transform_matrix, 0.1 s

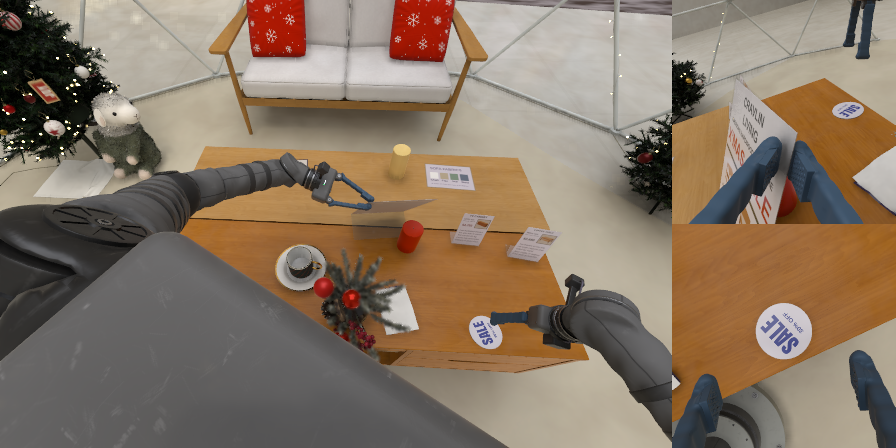R 470 -262 702, 20 4 -98, 21 -98 0, 110. L 561 225 773, 26 -93 -27, -91 -14 -38, 6. Camera 80 38 1414, 47 30 -83, 53 -85 0
right matrix: 0.956 0.214 0.202 0.470 0.210 -0.977 0.044 -0.262 0.207 0.000 -0.978 0.702; gripper: 0.110
left matrix: -0.313 -0.914 0.257 0.561 -0.341 -0.144 -0.929 0.225 0.886 -0.379 -0.267 0.773; gripper: 0.006

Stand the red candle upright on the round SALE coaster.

right matrix: 0.956 0.214 0.202 0.470 0.210 -0.977 0.044 -0.262 0.207 0.001 -0.978 0.702
left matrix: -0.317 -0.923 0.217 0.540 -0.314 -0.114 -0.942 0.211 0.895 -0.367 -0.254 0.775; gripper: 0.000
